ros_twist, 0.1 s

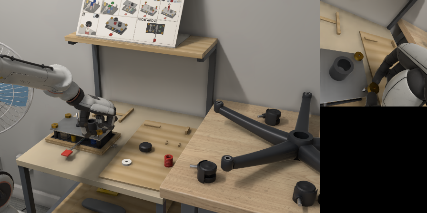R 516 -64 73, 3 -2 -100, 86 -52 4, 9, tips 24 45 154, 26 86 157, 9 64 89, -14 60 80, -31 59 72. Base. Camera -494 -786 785, 81 39 -44, 43 -90 1

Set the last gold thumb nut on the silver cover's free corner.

twist: {linear: {x: 0.006, y: 0.003, z: -0.007}, angular: {x: 0.00, y: 0.00, z: 0.00}}
gripper: {position: 0.000}
thumb: {thumb_x: 0.000, thumb_y: 0.000, thumb_z: 0.000}
index: {index_x: 0.000, index_y: 0.000, index_z: 0.000}
middle: {middle_x: 0.000, middle_y: 0.000, middle_z: 0.000}
ring: {ring_x: 0.000, ring_y: 0.000, ring_z: 0.000}
little: {little_x: 0.000, little_y: 0.000, little_z: 0.000}
cmd_vel: {linear: {x: 0.000, y: 0.000}, angular: {z: 0.00}}
